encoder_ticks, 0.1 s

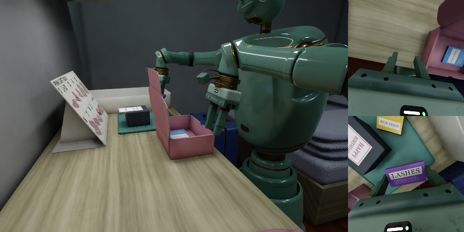R joints 95 72 -79 118 119 -112 109, 464 -356 121, 11 -6 -99, -45 -89 0, 93. L joints 99 59 -82 138 116 -112 116, 418 216 140, 25 -1 -97, 1 -100 1, 44. Torso joints 240. Base. Camera 673 726 355, -25 -92 -30, -96 26 -1
3124,2869,1145,3393,3404,772,3289,93,3180,2716,1121,3615,3368,771,3364,44,240,0,0,2048

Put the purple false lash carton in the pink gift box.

3124,2832,1152,3432,3411,769,3248,88,3179,2717,1121,3615,3367,772,3363,44,240,0,0,2048
